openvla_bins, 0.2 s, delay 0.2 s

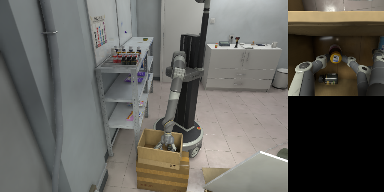R 195 481 1491, 0 94 33, -95 -10 28, 31, tips 0 -29 176, 30 112 167, 0 25 178, -30 113 167. Base. Camera 1577, -3 -89 -46

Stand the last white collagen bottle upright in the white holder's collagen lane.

127 117 118 152 132 122 26 128 128 128 128 128 128 128 128 128 128 128 128 128 128 128
